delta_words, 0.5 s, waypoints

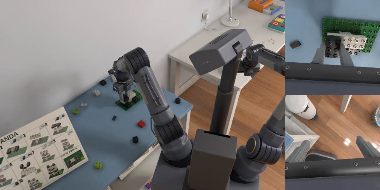R 491 974 1181, -2 92 39, 100 1 2, 110. L -140 1125 1198, 0 100 1, 69 -1 72, 30. Base. Camera 1193, -2 68 73, 100 3 0

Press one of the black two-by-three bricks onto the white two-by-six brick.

R left 1 away 1 L right 1 up 6 tipnear 1 ccw 1 close 30 B500500499
